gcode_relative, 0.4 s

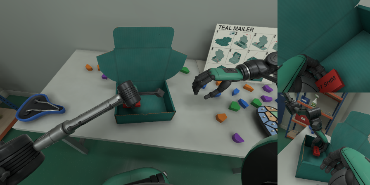R 356 -338 151, -6 41 -91, 43 83 35, 34, tips 15 22 124, 21 72 125, 4 71 125, -13 72 121, -28 73 109. L 448 -73 39, -1 1 -100, -99 14 1, 36, tips 15 -20 124, 21 -71 125, 4 -71 125, -13 -71 122, -27 -68 109. Base. Head -13 44. Camera 134 -18 509, 61 -16 -78, -22 -97 3

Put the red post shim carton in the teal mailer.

T1 G91 G1 X0.0 Y0.0 Z0.0 A0.0 B0.0 C0.0 S34.3
T2 G91 G1 X0.4 Y0.0 Z-14.4 A0.0 B-0.2 C0.0 S21.3
T2 M100 (thumb) -0.3 3.5 1.0
T2 M100 (index) 0.2 -1.7 0.9
T2 M100 (ring) 0.3 -1.1 0.5
